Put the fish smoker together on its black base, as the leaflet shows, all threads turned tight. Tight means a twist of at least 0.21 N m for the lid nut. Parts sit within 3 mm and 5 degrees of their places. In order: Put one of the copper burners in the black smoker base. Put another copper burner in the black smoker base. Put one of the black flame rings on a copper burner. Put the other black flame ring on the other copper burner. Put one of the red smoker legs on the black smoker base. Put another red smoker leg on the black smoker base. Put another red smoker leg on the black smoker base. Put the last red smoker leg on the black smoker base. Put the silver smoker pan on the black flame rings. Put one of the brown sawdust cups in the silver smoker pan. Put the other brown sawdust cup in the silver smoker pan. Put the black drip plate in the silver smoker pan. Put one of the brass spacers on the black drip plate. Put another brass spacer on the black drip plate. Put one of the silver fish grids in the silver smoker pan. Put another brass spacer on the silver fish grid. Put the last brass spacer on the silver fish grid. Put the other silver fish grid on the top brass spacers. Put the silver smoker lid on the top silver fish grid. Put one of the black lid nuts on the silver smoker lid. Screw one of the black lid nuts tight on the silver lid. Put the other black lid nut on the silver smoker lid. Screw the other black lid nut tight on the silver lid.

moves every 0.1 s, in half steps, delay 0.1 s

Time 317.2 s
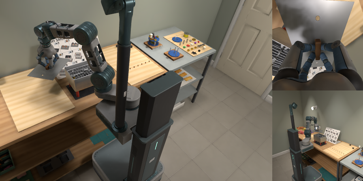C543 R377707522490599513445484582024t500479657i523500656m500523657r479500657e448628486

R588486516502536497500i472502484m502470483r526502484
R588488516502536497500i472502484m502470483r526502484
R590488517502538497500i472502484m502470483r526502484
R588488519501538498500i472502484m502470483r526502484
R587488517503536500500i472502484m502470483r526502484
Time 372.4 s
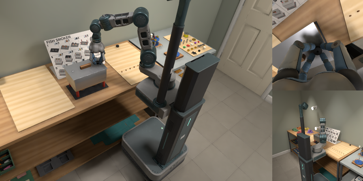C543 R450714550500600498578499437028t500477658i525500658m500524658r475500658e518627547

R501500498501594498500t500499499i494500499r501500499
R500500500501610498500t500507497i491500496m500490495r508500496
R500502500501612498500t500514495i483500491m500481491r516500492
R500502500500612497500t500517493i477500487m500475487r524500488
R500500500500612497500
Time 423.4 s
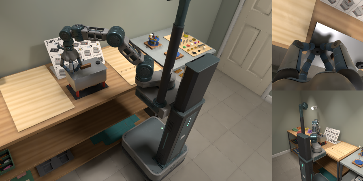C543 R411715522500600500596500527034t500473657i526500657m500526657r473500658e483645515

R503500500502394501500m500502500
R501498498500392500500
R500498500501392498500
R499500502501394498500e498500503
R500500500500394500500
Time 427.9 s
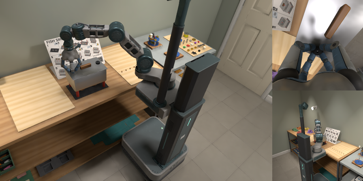C543 R411715522500600500522500402024t500478657i521500657m500522657r478500657e483644527

R500498500502612501500
R499498502500612500500
R500498503500614500500
R500498503500614500500
R500498503499612502500
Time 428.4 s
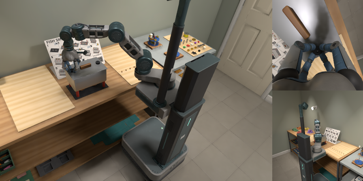C543 R411715522500600501427500432024t500478657i521500657m500522657r478500657e483643524

R500498503499612502500
R502498501500614500500
R500498503500614500500e498500482
R500498503500612500500
R502498501500612500500
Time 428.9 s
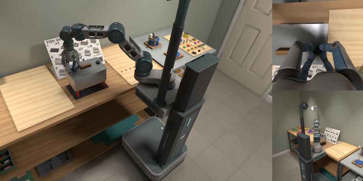C543 R411715522499600500404499528024t500478657i521500657m500522657r478500657e483642521

R502500501500614500500t500512494i482500490m499481490r519500490
R503500502500614500500t500514494i480500489m499479489r522500489
R503498502500608500500t500515493i479500488m499478488r523500488
R503500502500570500500i478500488
hold
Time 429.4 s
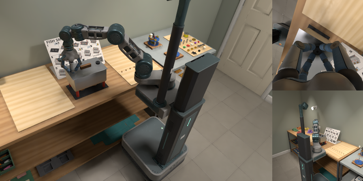C543 R411715522500600500468499595025t500478657i522500657m500522657r477500657e483643518

R502500501500508500500
R502500501
hold
R502500501500510500500
R502500501500538500500
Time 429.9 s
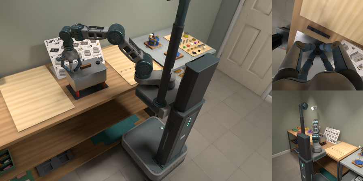C543 R411715522500600500472499596026t500478657i522500657m500522657r477500657e483643518

R502500501500562500500
R502500501500548500500
R502500501500520500500t500512495i481500490m499480490r518500491
Rt500513494i478500489m499479489r520500490
Rt500514493i477500488m500478488r521500489
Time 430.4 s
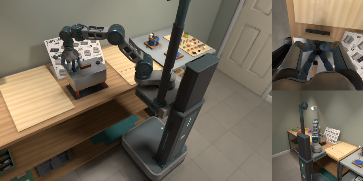C543 R411715522500600500503500600024t500478657i522500657m500522657r479500657e483643517

R502498501500508500500
R502498501500536500500
R502500501500558500500
R502500501500546500500
hold
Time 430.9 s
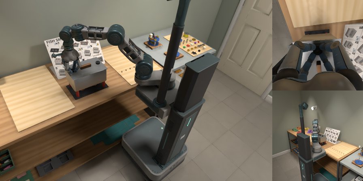C543 R411715522500600500528500596024t500479657i522500657m500521657r479500657e483643517

R502498501500506500500
hold
Rt500510495i483500491m500483491r516500492
Rt500504499i494500498m500494498r505500498
Rt500499500i501500500m500501500r499500500
R500496500t500497500i503500500m500503500r497500500
R499496502t500495500i504500500m500505500r495500500
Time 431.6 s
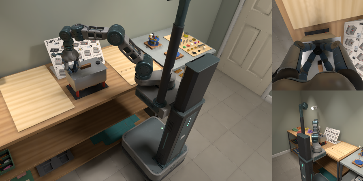C543 R412715522500600500532500595028t500476657i524500658m500523657r477500657e483643516

R500484500t500492500i508500500m500509500r491500500
R503470500i506500500m500507500
R513448499499500502500r495500500
R524432500499500504500t500499500
R549430501499500514500
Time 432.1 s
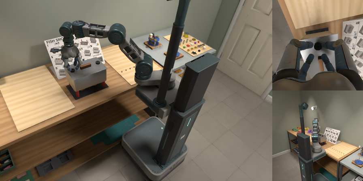C543 R413706522499600500533500595044t500468657i531500658m500531657r468500657e485642517

R567442499499500522500
R568454498500500520500e608444477
R553466499501500516500
R533478499501500508500
R520486502
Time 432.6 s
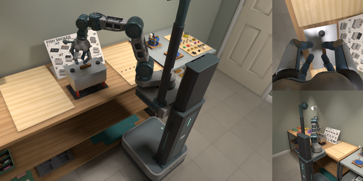C543 R427694521483598500532505595045t500468657i531500658m500532657r468500657e509628513

R509494501
hold
hold
hold
hold
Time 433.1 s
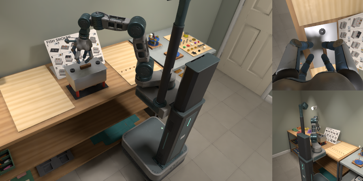C543 R429692522482598501532505595045t500468657i531500658m500532657r468500657e512627512

hold
hold
hold
hold
hold
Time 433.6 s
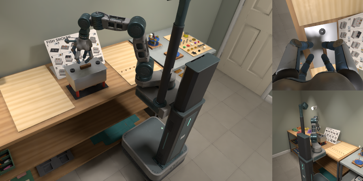C543 R429692522483598501532505595045t500468657i531500658m500532657r468500657e512627512

done
